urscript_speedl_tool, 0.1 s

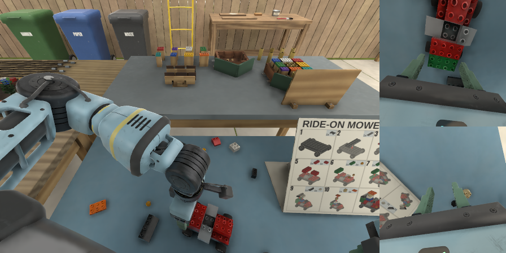R 345 434 46, 1 100 0, -37 0 -93, 41. L -3 487 181, 0 100 0, -37 0 -93, 77. Base. Head 20 43. Camera 1296, 0 68 73, 100 0 0

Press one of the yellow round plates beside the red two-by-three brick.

speedl(in_tool([0.000, 0.000, 0.000, 0.00, 0.00, 0.00]), a=5) # right
rq_move(160) # right
speedl(in_tool([-0.012, -0.119, -0.140, 0.00, 0.00, -0.90]), a=5) # left
rq_move(76) # left
set_base([0.000, 0.000, 0.00])
set_head([0.00, 0.00])
